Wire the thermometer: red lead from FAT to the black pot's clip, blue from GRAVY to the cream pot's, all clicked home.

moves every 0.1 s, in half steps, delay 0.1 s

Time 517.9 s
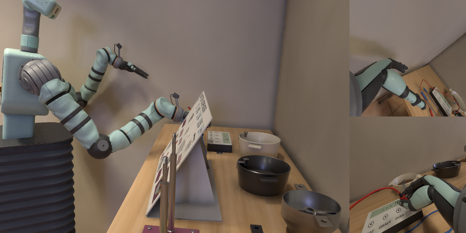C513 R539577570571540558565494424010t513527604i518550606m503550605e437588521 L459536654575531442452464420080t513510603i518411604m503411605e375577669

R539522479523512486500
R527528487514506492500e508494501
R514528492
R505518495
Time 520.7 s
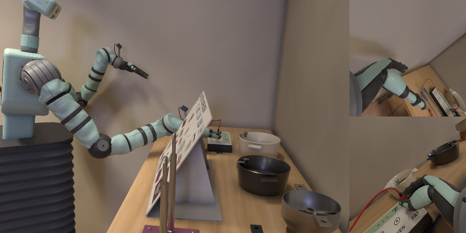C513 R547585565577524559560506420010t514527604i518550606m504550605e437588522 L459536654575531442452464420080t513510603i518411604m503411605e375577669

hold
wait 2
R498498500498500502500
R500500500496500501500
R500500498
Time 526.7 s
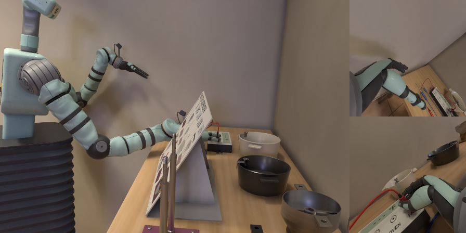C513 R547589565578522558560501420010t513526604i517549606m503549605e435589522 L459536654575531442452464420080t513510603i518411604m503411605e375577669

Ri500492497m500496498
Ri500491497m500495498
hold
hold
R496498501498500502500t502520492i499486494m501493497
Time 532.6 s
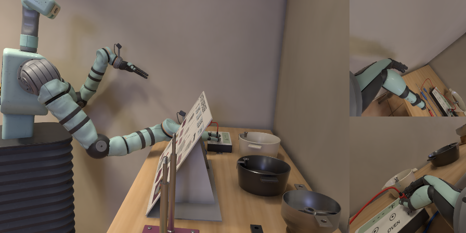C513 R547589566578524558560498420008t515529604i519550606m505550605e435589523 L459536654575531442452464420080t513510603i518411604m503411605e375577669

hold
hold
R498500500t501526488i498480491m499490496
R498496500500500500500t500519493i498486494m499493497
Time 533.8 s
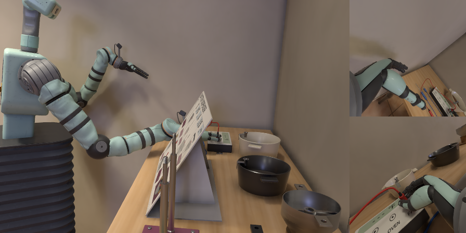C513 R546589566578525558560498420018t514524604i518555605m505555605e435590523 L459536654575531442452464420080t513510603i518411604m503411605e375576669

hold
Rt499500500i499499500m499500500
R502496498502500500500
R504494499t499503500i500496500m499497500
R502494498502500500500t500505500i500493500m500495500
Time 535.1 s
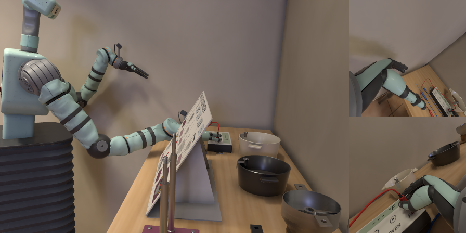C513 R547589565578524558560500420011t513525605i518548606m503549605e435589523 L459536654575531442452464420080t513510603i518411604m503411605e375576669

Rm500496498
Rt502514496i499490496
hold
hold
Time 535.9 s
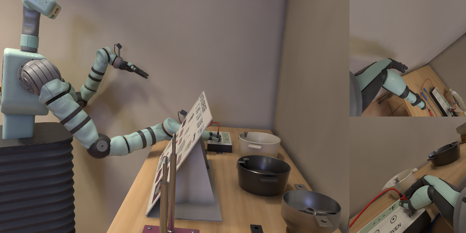C513 R547589565578524558560500420008t512527604i516548606m504548605e435589523 L459536654575531442452464420080t513510603i518411604m503411605e375576669

R498504502i499473485
R498506502t505537479
R498508502
R500510500500500500500
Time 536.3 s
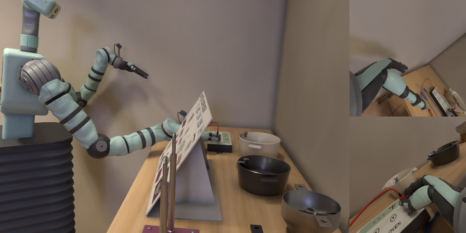C513 R547589566578523558560500420008t513527604i518547606m507548605e435589524 L459536654575531442452464420080t513510603i518411604m503411605e375576669

R500512500
R500514500
hold
hold
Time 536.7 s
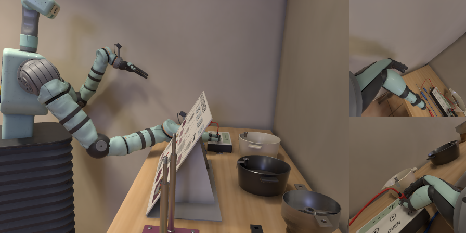C513 R547591565578523558560500420008t514527604i518548606m507548605e435589524 L459536654575531442452464420080t513510603i518411604m503411605e375577669

hold
hold
R498500500
R498496498500500500500t502529487i498479490m497488494
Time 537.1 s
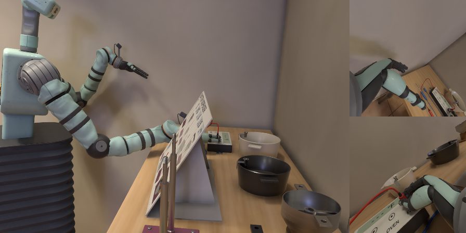C513 R547591565578523558560500420008t514527604i518548606m507548605e435589524 L459536654575531442452464420080t513510603i518411604m503411605e375577669

Rt501511497i499493498m499496499
Rt501500500i500501500m501501500
Rt501499500i500501500m502501500
Rt500499499i500501499m501502499
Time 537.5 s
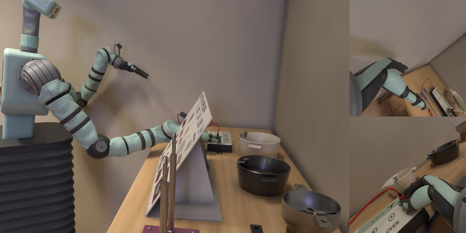C513 R547591565578523558560500420012t514525605i518550606m507550606e435590524 L459536654575531442452464420080t513510603i518411604m503411605e375577669

Rt500498499i500502499m501502499
Rt500496500i500507500m501506500
Rt499493500i500511499m499508500
Rt499496500i500508499m497506500
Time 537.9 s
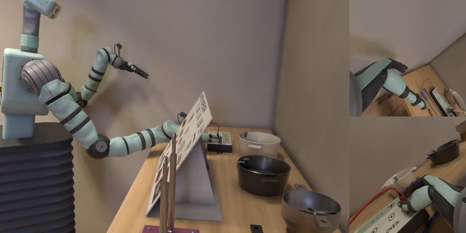C513 R547591565578523558560500420022t514521604i518556606m507556605e435590524 L459536654575531442452464420080t513510603i518411604m503411605e375576669

Ri500503500
R494496497t499501500m498501500 L496498497t500498501i500502501m500503500
R484494489e493506484 L487506493497500495500t500492501i500508501m500508500
R471488480m499500500e484514475 L478516488492500490500t500489501i500511501m500512500
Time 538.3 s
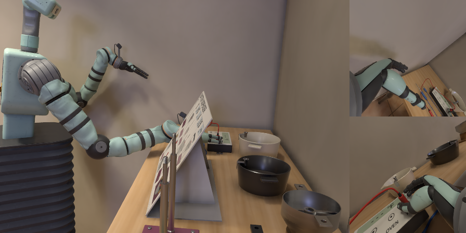C513 R546591564578523558560500420027t513520604i518559606m504559605e434590522 L459537654576529441452464420080t513507604i518415605m503414605e374578669

R459478480e474518475 L473522481490500488500t500487500i500512500m500512500
R450468484e472518478 L472526478488500486500t500489500i500511500m500512500
R440460497 L468528478489500484500t500488500i500511500m500512500
R427454509499500496500 L466532477487500483500t500486500i500511500m500512500
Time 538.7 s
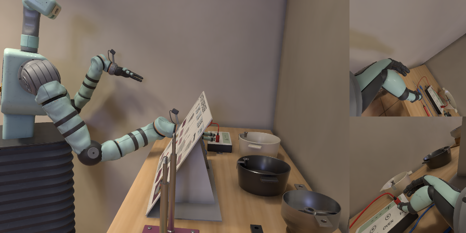C513 R535585561578523558560500420026t513520604i518559606m504559605e427595517 L453542649578516440448463423050t513492605i518430606m503430605e365589662

R419450519496498487500 L466532477485502483500t500488500i500511500m500512500
R416450527492498478500e454522497 L464532475487502483500t500499500i500502500m500502500
R415452531491496472500e454520493 L462534475487500481500t501491498i500507499m500504499
R416452535489496470500e456516496 L462536475485500481500t500499500i500503500m500503500e419536452
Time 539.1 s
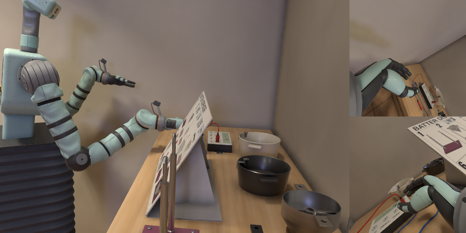C513 R517574567580515558560488421026t513520604i518559606m504559605e416600516 L445550644579499439443463427032t513483604i518438605m503438605e350600650

R416452537490496468500e460514497 L464534473485500481500t500497500i500505500m500505500e415524468
R415454539490496466500e462510495 L464534475485500483500t500494499i500505499m500502500e417518464
R415454539490494466500 L464532475485500483500t502477493i499515495m500507497e419512464
R417452539490494468500 L466532475487500483500t500499500i500501500m500501500
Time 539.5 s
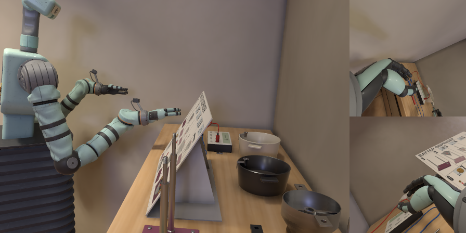C513 R499564575580501560557467425026t513520604i518559606m504559605e408603515 L437557639578482440438463431014t514472603i517448604m503444604e332604641

R420454536489496470500 L470530476489502484500t499506502i500495502
R425458533491496472500 L472526478488502486500
R432462528492496476500 L475524481488500488500
R443466522495496481500e497500493 L479520484490500488500
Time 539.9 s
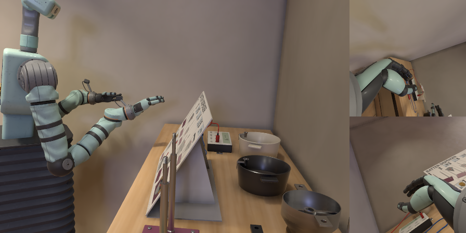C513 R483555582578490562551452429026t513520604i518559606m504559605e403604515 L431563634575468442434464434022t513478605i517443606m503443605e319604634

R467480512498498489500 L486510489
R489490506499498496500
R498496502
hold
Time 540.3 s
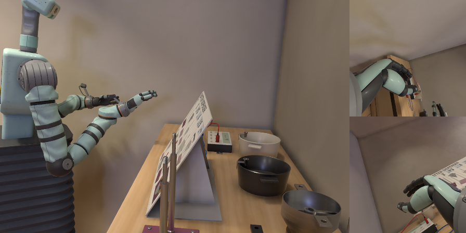C513 R478552583576487563549448430026t513520604i518559606m504559605e403604514 L430565633574465443433464435022t512478605i517443606m503443605e316603633

hold
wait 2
L496494497
hold
hold
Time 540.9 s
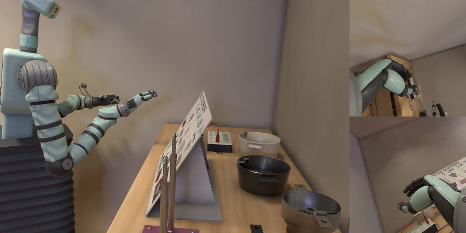C513 R478553583576487563549448430026t513520604i518559606m504559605e403604514 L429564633574465443433464435022t512478605i517443606m503443605e316603633

hold
R498494500e493498505 L498492500500500498500
R496482499500500498500e472492521 L498482498e501488494
R496466497e456478530 L496468497e503474486
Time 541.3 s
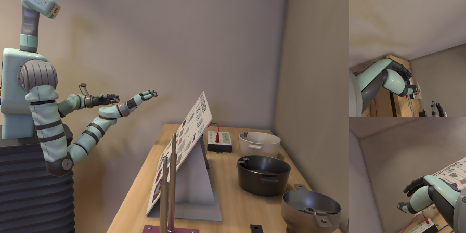C513 R478551584576487563549448430026t513520604i518559606m504559605e401603516 L430562632574464443433465435022t512478605i517443606m503443605e316602632

R496452497e457464535 L496454499e505462487
R496444497e463456536 L496444499e508458487
R498448498e470456527 L498448498e506458489
R498454498e478456520 L500454498e503458493
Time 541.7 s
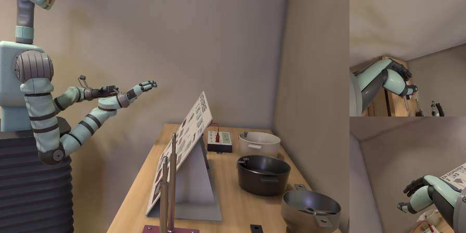C513 R478540583576486563549448430026t513520604i518559606m504559605e392594523 L429551632574464443433465435022t512478605i517443606m503443605e317594629

R500460500e481456515 L500460500e501460494
R500460500e483456513 L500458500e501460494
R498460498e484456511 L498460500e501458496
R498460498e484456511 L498460498e499458496
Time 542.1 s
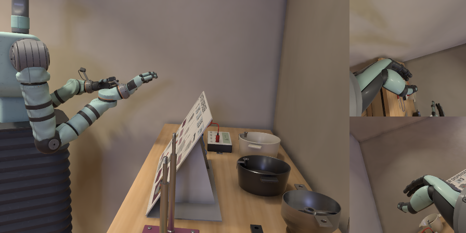C513 R478531583576486563549448430026t513520604i518559606m504559605e389585526 L429543633574464443433465435022t512478605i517443606m503443605e317585628

R498462500e486456512 L498462498e499458496
R498468500e486456508 L500468500e494458497
R500482498e487466504 L500482500e493468497
R500494500
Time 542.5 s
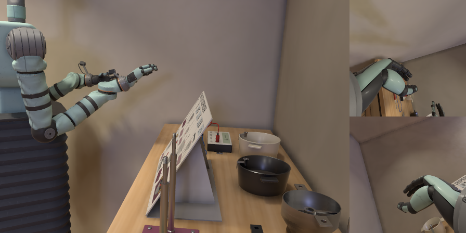C513 R478525583576486563549448430026t513520604i518559606m504559605e386576528 L429537633574464443433465435022t512478605i517443606m503443605e317576628

hold
hold
hold
R498496498
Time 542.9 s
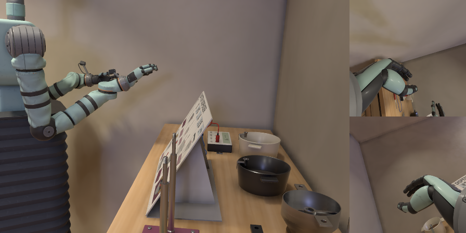C513 R478525584576487563549448430026t513520604i518559606m504559605e385576528 L429537633574464443433465435022t512478605i517443606m503443605e316576627

B500500498
B501501494
B503502487
B505503480
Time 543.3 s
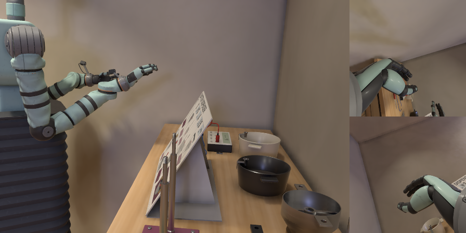C513 R479525581577486562548448429026t513520604i518559606m504559605e385576528 L431537631573464441431465436022t512478605i517443606m503443605e318576629

B507504473
B508505466
B509506460
B511506454
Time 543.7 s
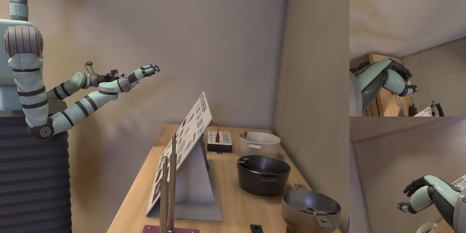C513 R482525572583486554540448425026t513520604i518559606m504559605e383576528 L439537626566464434425465443022t512478605i517443606m503443605e327576635

B512507448
B513508442
B515509437
B516509433
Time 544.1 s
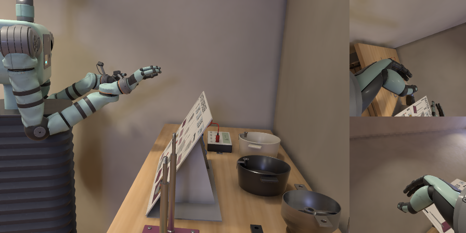C513 R484525554591486538526448419026t513520604i518559606m504559605e379576528 L452537615554464424417465457022t512478605i517443606m503443605e343576643

B517509430
B518510426
B518510423
B519510421
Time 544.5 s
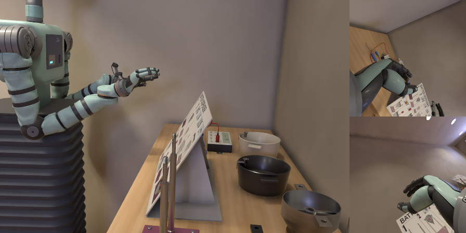C513 R483525528598486514505448415026t513520604i518559606m504559605e375576529 L467537595533464413409465480022t512478605i517443606m503443605e365576650

B520511419
B520511417
B520511416
B520511417
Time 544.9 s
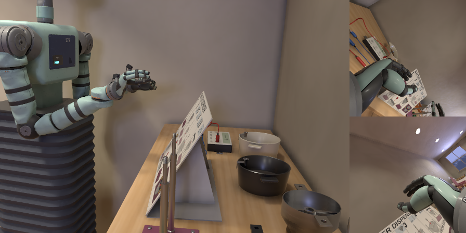C513 R476525506599486492486448416026t513520604i518559606m504559605e371576532 L476537575513464407406465501022t512478605i517443606m503443605e392576651

B519511418
B519511419
B519510420
B518510423
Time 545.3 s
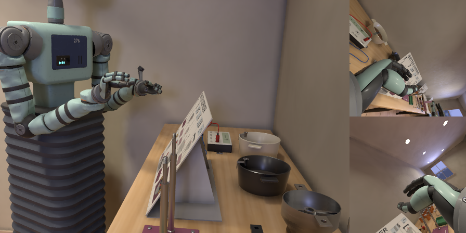C513 R463525484594486468465448422026t513520604i518559606m504559605e368576535 L480537552489464407409465524022t512478605i517443606m503443605e417576645

B518510426
B517510429
B516509433
B515508438
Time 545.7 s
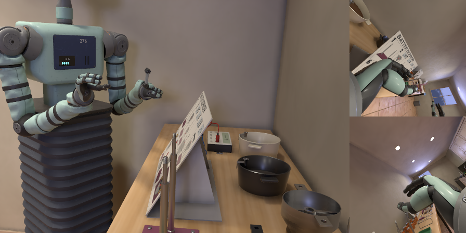C513 R448525468584487448449448431026t513520604i518559606m504559605e365576539 L479537530469464412417465543022t512478605i517443606m503443605e438576635

B513508443
B512507448
B511506454
B509506460
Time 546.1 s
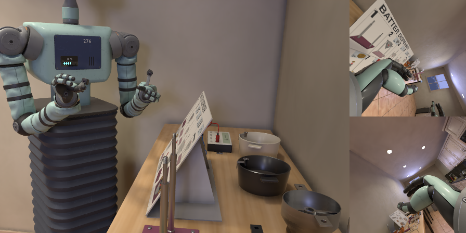C513 R434525458575486435439448440026t513520604i518559606m504559605e364576541 L475537515455464418425465556022t512478605i517443606m503443605e451576625

B508505466
B507504473
B505503480
B503502487
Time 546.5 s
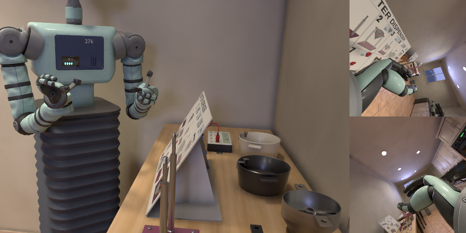C513 R426525454569487429434448446026t513520604i518559606m504559605e364576543 L472537507448464422430465562022t512478605i517443606m503443605e458576619

B501501494
hold
hold
L498498502
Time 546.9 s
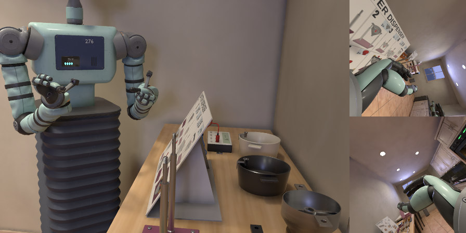C513 R425525454568486428433448447026t513520604i518559606m504559605e364576543 L471537506448464423431465563022t512478605i517443606m503443605e459576618

hold
hold
hold
hold
hold
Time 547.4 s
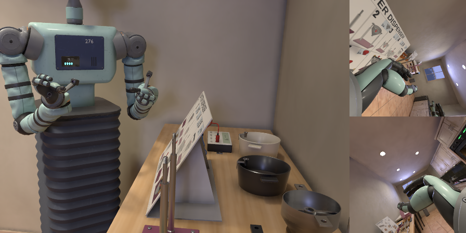C513 R425525454568486428433448447026t513520604i518559606m504559605e364576543 L471537506448464423431465563022t512478605i517443606m503443605e459576618

L496496501500500498500
L490496498498502489500
L483494495497502475500e536496503
L473492493496504458500e558492503
L461494493491508441500e575486502
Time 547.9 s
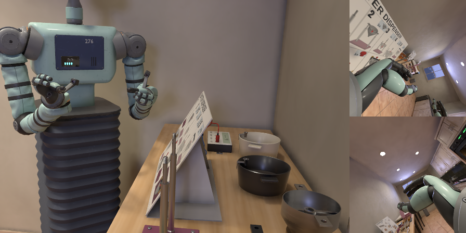C513 R425525454568486428433448447026t513520604i518559606m504559605e364576543 L468537505442471424427476564022t512478605i517443606m503443605e466575618

L450498497487510426500e593478501
L444506504481514415500e612466501
L441520513477520404500e624450501
L442536526473526393500e632430501
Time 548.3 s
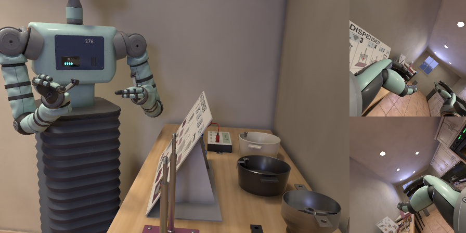C513 R425525454568486428433448447026t513520604i518559606m504559605e364576543 L456539505428502431434526570022t512478605i517443606m503443605e488568619

L453554542469532386500e634408501
L472574562467540382500
L497592579470548380500
L531604595473554383500
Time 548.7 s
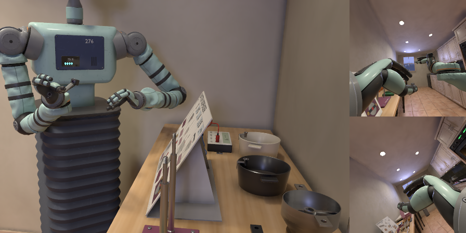C513 R425525454568486428433448447026t513520604i518559606m504559605e364576543 L448555516435550443499575566022t512478605i517443606m503443605e514546620

L567606610478560388500e583348516
L599598623488562394500e559346523
L623582633498560402500
L638560640508556414500
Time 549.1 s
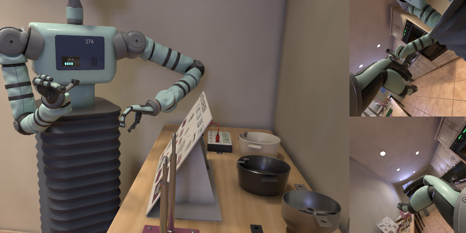C513 R425525454568486428433448447026t513520604i518559606m504559605e364576543 L466578541470583454578549538022t512478605i517443606m503443605e527514626

L642538641516550426500
L635518635520542437500e486384540
L621500627522534449500e477406534
L597490612522528461500e475424534
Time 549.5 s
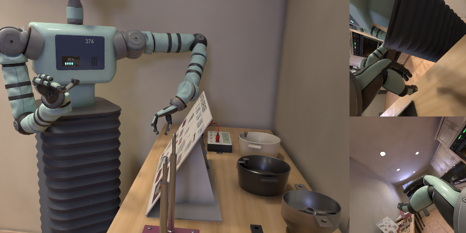C513 R425525454568486428433448447026t513520604i518559606m504559605e364576543 L498586571504594467600499508022t512478605i517443606m503443605e524489635

L572486591520520469500
L551484567514512478500
L527490540510508488500
L509494516
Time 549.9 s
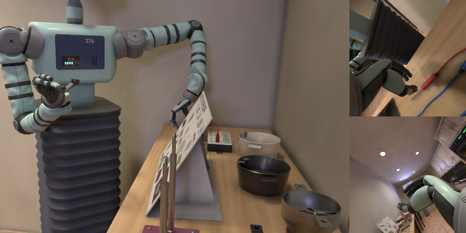C513 R425525454568486428433448447026t513520604i518559606m504559605e364575543 L513584589519595476598479494022t512478605i517443606m503443605e520481640

hold
hold
hold
hold
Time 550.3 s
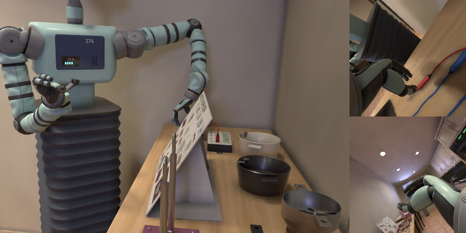C513 R425525454568486428433448447026t513520604i518559606m504559605e364575543 L514584590520596478597478492022t512478605i517443606m503443605e520480640

hold
hold
L496498499
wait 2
L501516496504500509500
L503536494510502520500
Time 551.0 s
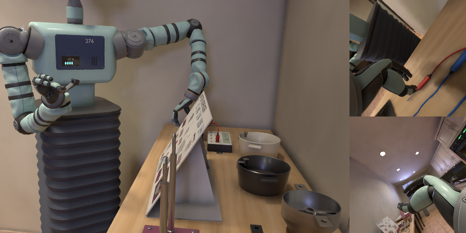C513 R425525454568486428433448447026t513520604i518559606m504559605e364575543 L513584590519596478597479492022t512478605i517443606m503443605e521483639

L505544495513502527500
L505544495514502525500
L501538496510502520500
L498530498508502514500
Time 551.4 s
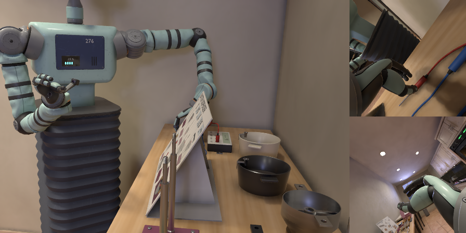C513 R426525454568487428433448447026t513520604i518559606m504559605e364575543 L514595589500599488599499489022t512478605i517443606m503443605e526495631

L498522500
L496516501
L496510501
L498506502
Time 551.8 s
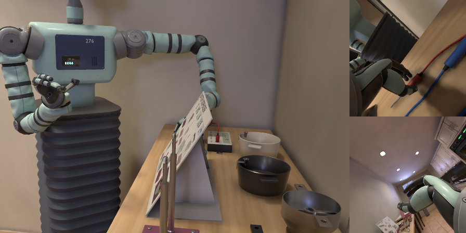C513 R425525454568486428433448447026t513520604i518559606m504559605e364575543 L514600589495599490599503489022t512478605i517443606m503443605e527499629

L500504500
L498502500
hold
Lt500501500
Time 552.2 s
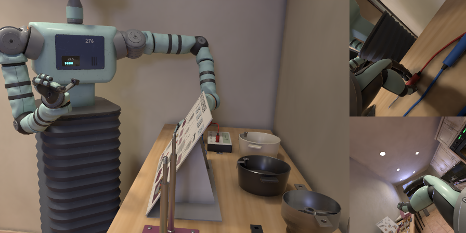C513 R425525454568486428433448447026t513520604i518559606m504559605e364575543 L514601589496599490599503489022t513478604i517443606m503443605e527500629

hold
Lt500495500i500507500m500505500
hold
Li500507499m500505500
Lt500495500i500508499m500505500
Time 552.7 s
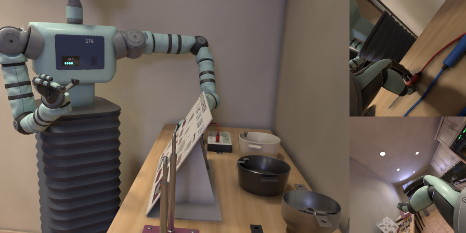C513 R425525454568486428433448447026t513520604i518559606m504559605e364575543 L514601589496599490599503489016t513475605i517447606m503447605e527500629

Lt500495500i500508499m500505500
Lt500499500i500502500m500501500
Lt501492497i500505497m500502498
Lt502484494i500509495m500504497
